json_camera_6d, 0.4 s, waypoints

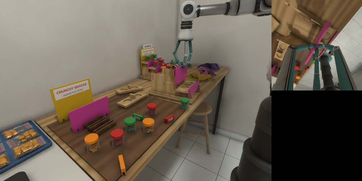R 276 -140 839, 3 94 35, 79 19 -58, 1, tips 0 -11 199, 3 2 198, -5 3 197. Base. Camera 370, -6 -93 -36
{"arm": {"position": [0.276, -0.140, 0.839], "rotation": [0.611, -0.297, 0.734, 0.791, 0.191, -0.582], "gripper": 0.001, "thumb": [0.000, -0.011, 0.199], "index": [0.003, 0.002, 0.198], "middle": [-0.005, 0.003, 0.197]}, "base": [0.000, 0.000, 0.000]}

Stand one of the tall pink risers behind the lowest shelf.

{"arm": {"position": [0.277, -0.128, 0.843], "rotation": [0.624, -0.282, 0.729, 0.781, 0.196, -0.593], "gripper": 0.009, "thumb": [0.000, 0.004, 0.192], "index": [-0.012, -0.014, 0.190], "middle": [0.010, -0.006, 0.190]}, "base": [0.000, 0.000, 0.000]}
